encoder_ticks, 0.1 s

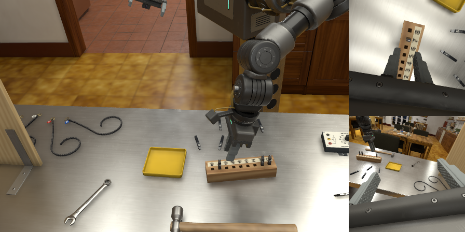R joints 95 41 -96 144 0 -42 -111, 443 1 302, 50 86 -7, 81 -43 40, 110. L joints -36 119 10 88 -46 26 -93, 497 606 100, 22 -11 -97, -43 -90 1, 26. Torso joints 688. Camera 873 1135 771, -31 -71 -63, -88 46 -9
3126,2519,950,3684,2047,1570,785,110,1644,3400,2164,3045,1524,2346,988,26,688

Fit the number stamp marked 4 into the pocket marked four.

3126,2518,950,3685,2047,1569,786,110,1592,3429,2198,3023,1553,2351,1017,26,688
